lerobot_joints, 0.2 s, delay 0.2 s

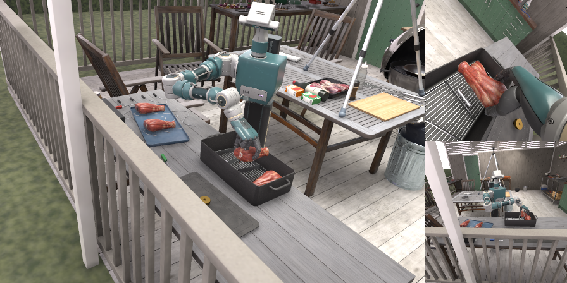R joints 83 19 -77 93 86 -63 -3, 515 140 154, 0 0 -100, 25 97 0, 71, tips 14 4 125, 24 90 126, 6 90 125, -10 43 55, -22 42 50. Torso joints 625. Base. Camera 1689 469 888, -80 -32 -50, -42 90 8
{"j1.pos": 83.4, "j2.pos": 19.3, "j3.pos": -77.4, "j4.pos": 93.1, "j5.pos": 86.0, "j6.pos": -63.5, "j7.pos": -3.4, "grip.pos": 74, "thumb_x.pos": 13.9, "thumb_y.pos": 4.1, "thumb_z.pos": 125.5, "index_x.pos": 23.9, "index_y.pos": 89.7, "index_z.pos": 126.2, "middle_x.pos": 6.2, "middle_y.pos": 89.8, "middle_z.pos": 125.2, "ring_x.pos": -9.9, "ring_y.pos": 43.2, "ring_z.pos": 55.4, "little_x.pos": -22.0, "little_y.pos": 41.6, "little_z.pos": 50.5, "t1.pos": 625.3, "forward.pos": 0.0, "left.pos": 0.0, "turn_left.pos": 0.0}

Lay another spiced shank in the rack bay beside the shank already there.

{"j1.pos": 81.1, "j2.pos": 19.8, "j3.pos": -78.3, "j4.pos": 93.1, "j5.pos": 84.4, "j6.pos": -61.8, "j7.pos": -4.0, "grip.pos": 58, "thumb_x.pos": 15.5, "thumb_y.pos": 36.0, "thumb_z.pos": 122.5, "index_x.pos": 22.4, "index_y.pos": 74.5, "index_z.pos": 125.9, "middle_x.pos": 5.9, "middle_y.pos": 73.0, "middle_z.pos": 122.9, "ring_x.pos": -10.0, "ring_y.pos": 43.4, "ring_z.pos": 55.2, "little_x.pos": -21.7, "little_y.pos": 41.5, "little_z.pos": 50.4, "t1.pos": 625.4, "forward.pos": 0.0, "left.pos": -0.1, "turn_left.pos": 0.0}
